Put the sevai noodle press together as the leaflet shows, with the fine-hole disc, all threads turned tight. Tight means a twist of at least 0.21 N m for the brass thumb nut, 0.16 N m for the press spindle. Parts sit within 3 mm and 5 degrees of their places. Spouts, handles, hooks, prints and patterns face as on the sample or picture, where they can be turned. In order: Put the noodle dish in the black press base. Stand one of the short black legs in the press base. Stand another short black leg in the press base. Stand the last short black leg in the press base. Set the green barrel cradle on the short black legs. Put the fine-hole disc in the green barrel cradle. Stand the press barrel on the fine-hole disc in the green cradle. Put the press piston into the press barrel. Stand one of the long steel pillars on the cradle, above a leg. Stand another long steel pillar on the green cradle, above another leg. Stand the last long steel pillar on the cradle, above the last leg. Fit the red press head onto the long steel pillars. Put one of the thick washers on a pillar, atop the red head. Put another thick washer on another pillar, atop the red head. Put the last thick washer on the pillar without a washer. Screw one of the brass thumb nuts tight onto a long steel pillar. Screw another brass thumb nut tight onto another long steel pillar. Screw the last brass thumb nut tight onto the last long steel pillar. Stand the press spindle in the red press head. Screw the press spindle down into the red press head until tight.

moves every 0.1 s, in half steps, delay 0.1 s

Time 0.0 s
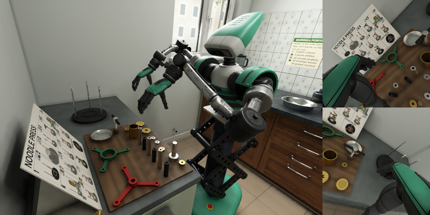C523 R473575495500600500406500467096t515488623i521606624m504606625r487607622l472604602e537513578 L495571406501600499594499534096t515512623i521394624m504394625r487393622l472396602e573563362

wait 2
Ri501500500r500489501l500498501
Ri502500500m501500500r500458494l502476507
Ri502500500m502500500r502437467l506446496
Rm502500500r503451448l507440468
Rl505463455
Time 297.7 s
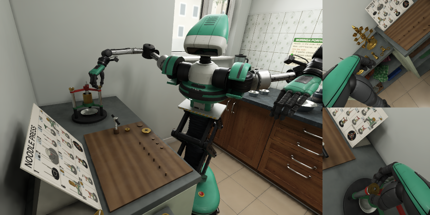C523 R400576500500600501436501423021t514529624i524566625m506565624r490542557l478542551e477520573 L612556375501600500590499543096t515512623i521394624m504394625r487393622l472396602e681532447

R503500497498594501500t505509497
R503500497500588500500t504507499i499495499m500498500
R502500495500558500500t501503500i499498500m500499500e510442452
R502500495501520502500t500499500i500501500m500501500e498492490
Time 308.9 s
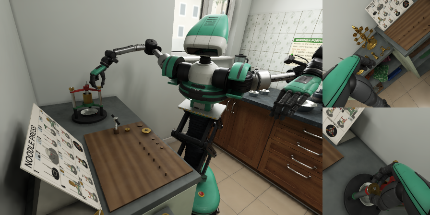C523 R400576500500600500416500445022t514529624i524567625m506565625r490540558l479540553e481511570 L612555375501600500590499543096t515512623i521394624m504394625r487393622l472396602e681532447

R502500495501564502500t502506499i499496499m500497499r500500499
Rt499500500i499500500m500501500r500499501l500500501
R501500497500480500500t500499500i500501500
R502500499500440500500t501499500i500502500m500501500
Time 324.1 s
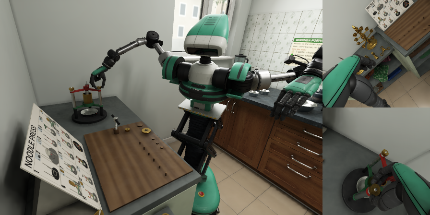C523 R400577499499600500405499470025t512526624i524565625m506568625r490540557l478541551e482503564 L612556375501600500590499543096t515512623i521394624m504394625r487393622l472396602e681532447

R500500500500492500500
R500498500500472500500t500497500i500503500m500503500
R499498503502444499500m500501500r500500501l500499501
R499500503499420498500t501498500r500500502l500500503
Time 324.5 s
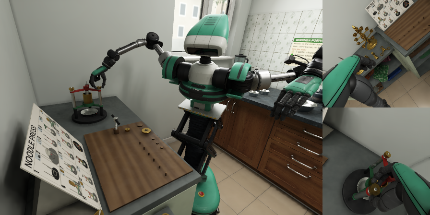C523 R400577500499600501412499452031t513524624i524568625m506571625r490540557l478541551e481509569 L612556375501600500590499543096t515512623i521394624m504394625r487393622l472396602e681532447

R499502503499408498500t502499500i499501500r500501505l500499503
R498500501500404500500i499501500r500500504l501499506
R499500498501402502500t501501500i500499500r500500506l501498506
R499500498501402502500t501504500i500496500m500496500
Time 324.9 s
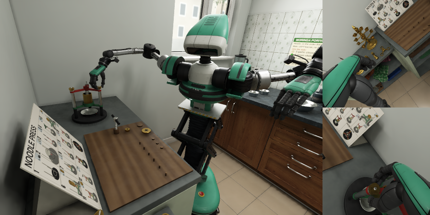C523 R400577500500600500458500409032t514523624i524569625m506570625r490540563l479539558e474528574 L612555375501600500590499543096t515512623i521394624m504394625r487393622l472396602e681532447

R499500498501404502500
R498498501500434500500t500504500i500496500m500496500
R498500501500472500500t500499500i500496500m500496500
R499500503500498500500t499499500m500496500
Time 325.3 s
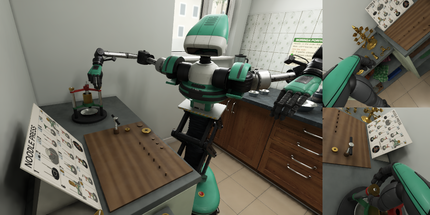C523 R400577500500600500502500400026t516525624i524565625m506566625r490540566l479539560e466536569 L612556375501600500590499543096t515512623i521394624m504394625r487393622l472396602e681532447

R500500500501506502500t500504500i499499500m500499500
R501500502503514501500t501516496i499494498m500495498r500500498l500501498
R501500502502524499500t502527491i498489496m500490495r500500497l501500497
R501500502500530500500t503528490i498487496m499488495l501500497
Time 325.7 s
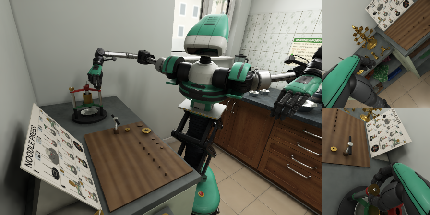C523 R400578500500600501494501400022t514527624i524564625m506564625r490541564l479539558e467535570 L612556375501600500590499543096t515512623i521394624m504394625r487393622l472396602e681532447

R500500500498532501500i498486495m499487494r500500497l501500497
R500498500500532500500r500500497
R498498501500532500500t505525492i498488496m500487495l500500498
R497498499500532500500t506523493i498489497m500487495r500500497l500500498
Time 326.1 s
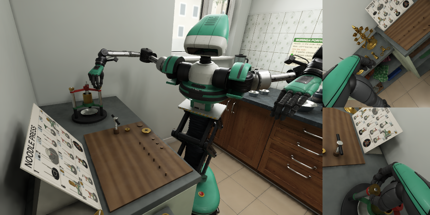C523 R400577500500600500473500404021t512528624i524562625m506565625r491540560l479539555e471531573 L612556375501600500590499543096t515512623i521394624m504394625r487393622l472396602e681532447

R498498501500532500500t507522493i498491497m499488495l500500498
R498498501500532500500t508521494i498492498m499489496r500501497l500501498
R496500502501534502500t508519495i498494498
R496500502501534502500t509518495i499494498m499490496l500501499
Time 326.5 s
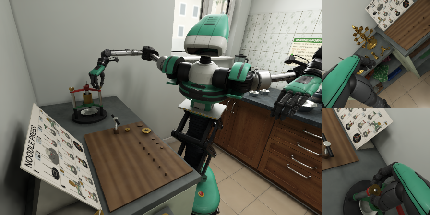C523 R400577499500600500453500412021t512528624i524561625m507565625r491541557l479540552e475527574 L612556375501600500590499543096t515512623i521394624m504394625r487393622l472396602e681532447

R497500503500534500500t509517495r499501499l500501499
R497500503500532500500i499495498
R497500503500532500500t507516496r499501499l500501499
R497500503500532500500t507517495i498494498m499489495r500501499e515460489
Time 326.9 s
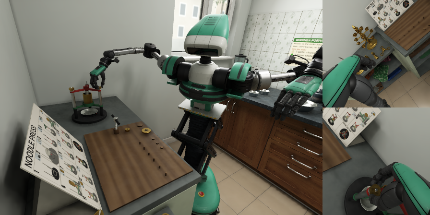C523 R401577499500600500437500422020t514528624i524561625m507565625r490542556l478541551e477523574 L612556375501600500590499543096t515512623i521394624m504394625r487393622l472396602e681532447

R497500503500534500500t507519494m499488495
R497498503501524502500
Rt508520494m499487495r500501500
R495500504500504500500
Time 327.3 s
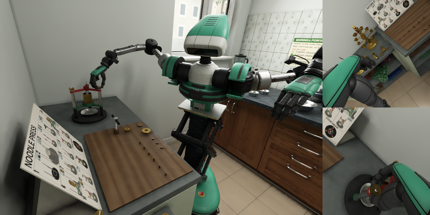C523 R401577499499600500424499435020t513528624i524561625m507566625r490543556l478542551e480516572 L612556375501600500590499543096t515512623i521394624m504394625r487393622l472396602e681532447

Ri499494498
hold
Rt505512497i499496499m499492497
Rt501502500i500499500m500498500
Rt500499500i500501500m500501500
Rt500499500i500502500m500501500
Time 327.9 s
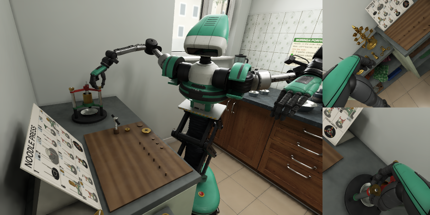C523 R400577499499600500424499435022t513527624i524561625m507567626r490543556l478542551e479516572 L612556375501600500590499543096t515512623i521394624m504394625r487393622l472396602e681532447

Rt501498500i499502500m500502500
Rt500498500i499502500m500502500
Rt501495500i499507500m500505500r500498502l500499502
Rt501496500i500509500m500503500r500497504l500499503
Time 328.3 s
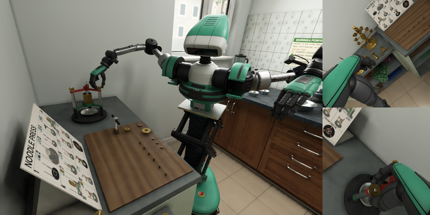C523 R400577499499600500424499435028t513525624i524565625m507569626r490543556l478542551e479516572 L612556375501600500590499543096t515512623i521394624m504394625r487393622l472396602e681532447

Rt501498500i500508500r500498507l501497504
Rt501500500i500503500l501499505
Ri500499500r500500504
Rl500500503
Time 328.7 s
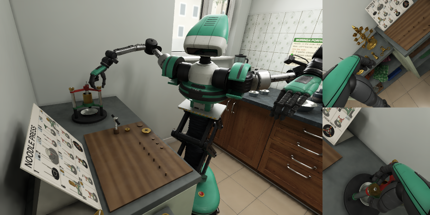C523 R400577500499600500424499436036t514522624i524573625m507572626r490540563l479539556e479516572 L612556375501600500590499543096t515512623i521394624m504394625r487393622l472396602e681532447

Rr500500502
Rr500500502l500500502
hold
R500498500
R500492500
R500482500t500498500i500502500m500502500
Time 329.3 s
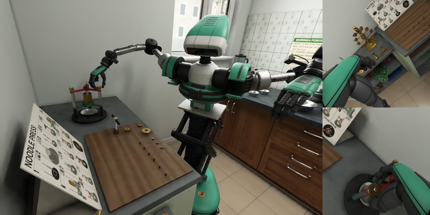C523 R400577500499600500424500436035t515522624i524571625m507572626r490540566l478539559e479516572 L612556375501600500590499543096t515512623i521394624m504394625r487393622l472396602e681532447

R501462502t500496500i500504500m500504500
R501440502
R505432496500494500500
R511440491500486500500
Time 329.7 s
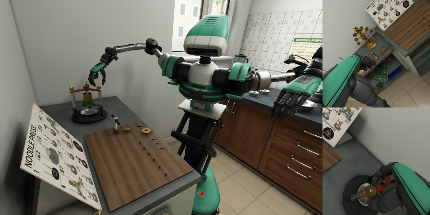C523 R400568500499600500424499435042t514519624i524575625m507575626r490540566l478539559e480515573 L612556375501600500590499543096t515512623i521394624m504394625r487393622l472396602e681532447

R522466484500476500500
R527492477500468500500
R534516472502462499500
R534526472502460499500
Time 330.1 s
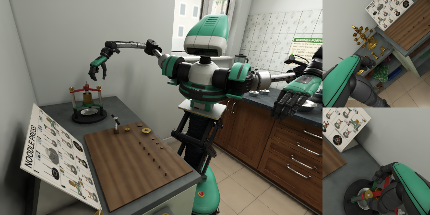C523 R404563497499600500434499425043t514518624i524575625m507576626r490540566l478539560e480518573 L612556375501600500590499543096t515512623i521394624m504394625r487393622l472396602e681532447

R535530474500458500500
R535532474499458498500
R535534474499460498500
R534534472500460500500
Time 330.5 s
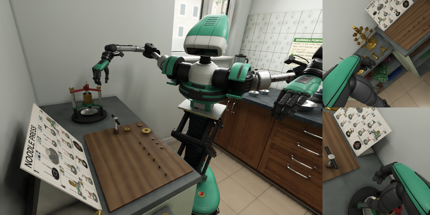C523 R411569491500600500461500408043t514518624i524575625m507576626r490540566l478539559e475525574 L612556375501600500590499543096t515512623i521394624m504394625r487393622l472396602e681532447

R534534472500460500500
R536532472500458500500
R536532472500458500500
R534532472500460500500
